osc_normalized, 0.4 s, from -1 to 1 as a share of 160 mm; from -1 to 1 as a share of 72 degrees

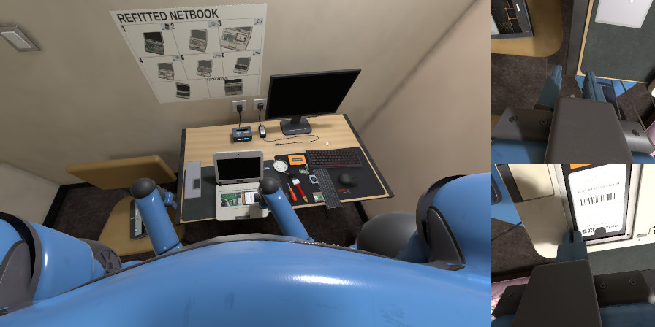R 327 -106 793, 0 3 -100, 100 0 0, 3. L 330 325 855, 0 1 -100, -1 -100 -1, 34. Base. Head -5 60. Camera 96 -5 1614, 49 -4 -87, -8 -100 0

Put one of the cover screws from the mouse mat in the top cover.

[0.000, 0.000, 0.000, 0.000, 0.000, 0.000, 0.85, 0.000, 0.000, 0.000, 0.000, 0.000, 0.000, 0.27, 0.000, 0.000, 0.000, 0.000, 0.000]
